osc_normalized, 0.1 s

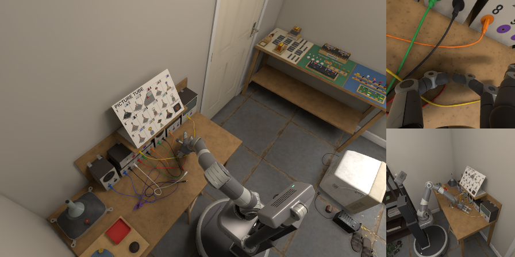R 661 -83 11, 53 -4 -85, 25 -95 20, 6, tips 0 -16 157, 30 125 157, 0 14 160, -30 122 159. Camera 117 593 1460, 33 -49 -81, -77 -63 7

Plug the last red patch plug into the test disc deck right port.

[-0.006, -0.073, 0.000, 0.000, 0.000, 0.000, 0.91, 0.000, 0.000, 0.000, 0.000, 0.000, 0.000, 0.000, 0.000, 0.000, 0.000, 0.000, 0.000]
